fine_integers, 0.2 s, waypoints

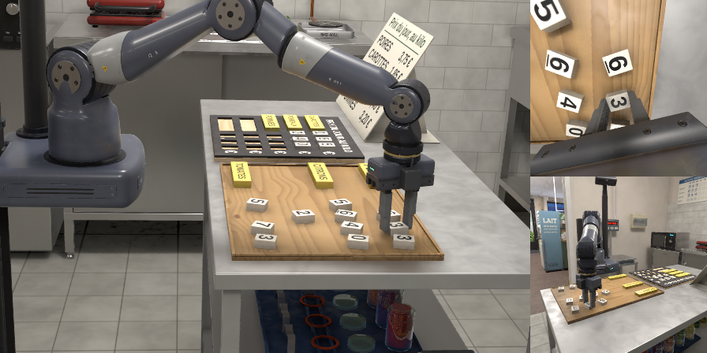R 641 -287 28, 1 0 -100, 96 28 1, 35. Base. Camera 267 -1739 594, 9 95 -31, 100 -8 4
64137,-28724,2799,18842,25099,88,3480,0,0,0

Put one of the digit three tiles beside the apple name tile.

64086,-28625,3601,18833,25089,95,2587,7,-4,2
